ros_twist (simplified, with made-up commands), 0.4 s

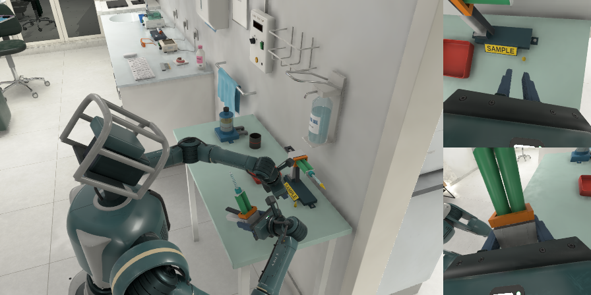R 437 -5 97, -28 86 -43, 94 33 6, 58. L 632 54 89, 52 11 -84, -18 -96 -24, 22. Base. Camera -26 -764 1000, 37 74 -56, 89 -46 -3

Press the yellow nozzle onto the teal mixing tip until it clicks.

right_twist: {linear: {x: 0.000, y: 0.000, z: 0.000}, angular: {x: 0.00, y: 0.00, z: 0.00}}
right_gripper: {position: 0.048}
left_twist: {linear: {x: 0.070, y: -0.037, z: -0.079}, angular: {x: -0.48, y: -0.20, z: 0.91}}
left_gripper: {position: 0.022}
cmd_vel: {linear: {x: 0.000, y: 0.000}, angular: {z: 0.000}}
